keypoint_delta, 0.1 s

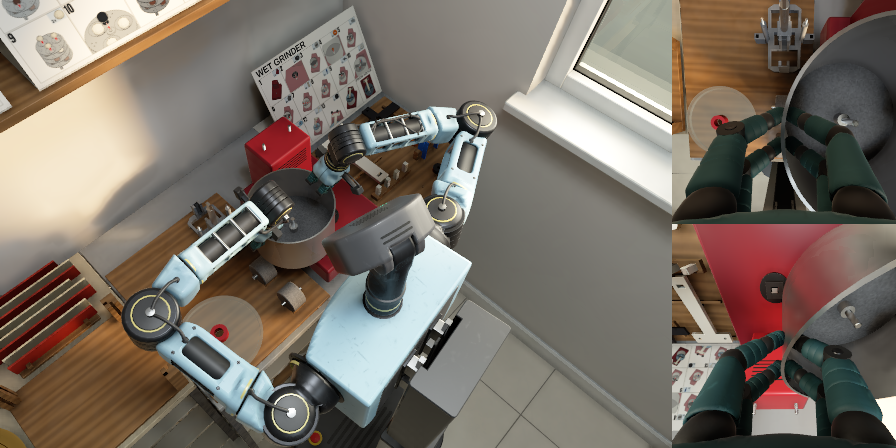R -24 1060 767, -25 94 23, -69 -1 -73, 0, tips 19 -5 130, 19 7 131, -19 7 131, -19 -5 130. L -172 1062 618, -24 94 23, 69 1 72, 0, tips 19 8 130, 19 -4 129, -19 -4 129, -19 8 130. Base. Camera 1311, 1 85 52, 100 -1 0

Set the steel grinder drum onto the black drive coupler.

R544501544503500502502500502t499525483i500460467m500461468r500535471 L544500542500499502500499502t501476486i500534472m500534472r500463470 B500500500
